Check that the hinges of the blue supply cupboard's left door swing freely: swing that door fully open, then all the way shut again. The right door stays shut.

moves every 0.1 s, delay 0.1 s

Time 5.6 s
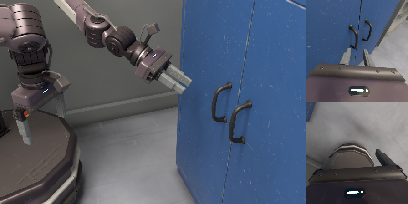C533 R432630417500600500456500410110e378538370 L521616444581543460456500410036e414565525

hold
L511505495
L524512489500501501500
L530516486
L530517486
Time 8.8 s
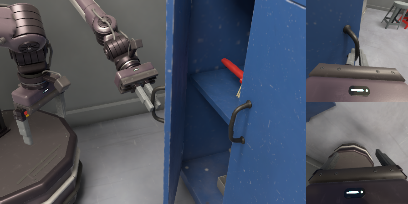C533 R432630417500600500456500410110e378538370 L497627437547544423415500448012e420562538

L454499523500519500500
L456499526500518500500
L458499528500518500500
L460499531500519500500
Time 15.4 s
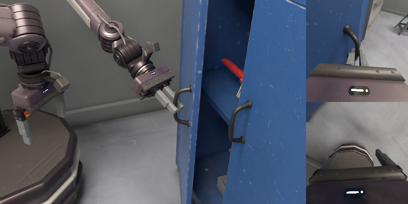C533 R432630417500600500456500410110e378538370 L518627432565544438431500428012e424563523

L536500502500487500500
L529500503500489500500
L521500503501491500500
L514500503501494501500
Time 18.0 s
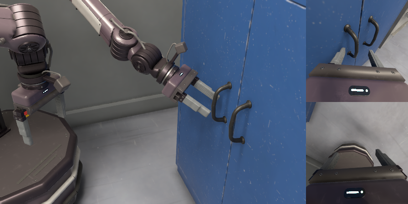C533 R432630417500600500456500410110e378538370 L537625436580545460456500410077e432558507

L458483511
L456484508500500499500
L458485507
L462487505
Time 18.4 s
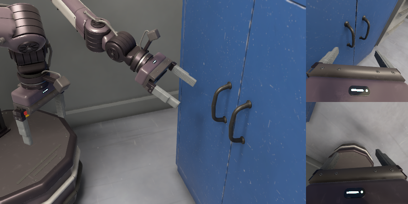C533 R432630417500600500456500410110e378538370 L518618440580545461456500410109e415565520

L470491503
L479494502
L489497501
hold
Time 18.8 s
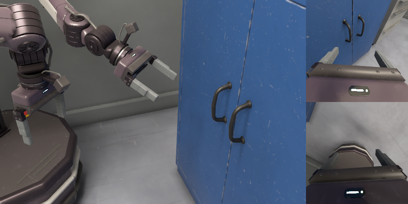C533 R432630417500600500456500410110e378538370 L506615441580544460456500410109e404566526

hold
hold
hold
L500499500
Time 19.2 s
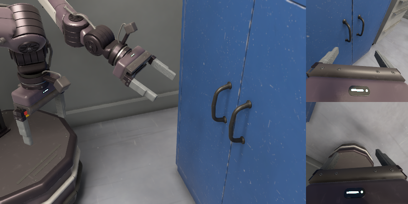C533 R432630417500600500456500410110e378538370 L506615441581544461456500410109e404566526

hold
hold
hold
hold
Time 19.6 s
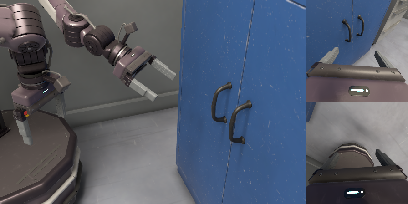C533 R432630417500600500456500410110e378538370 L506615441581544461456500410109e404566526

done
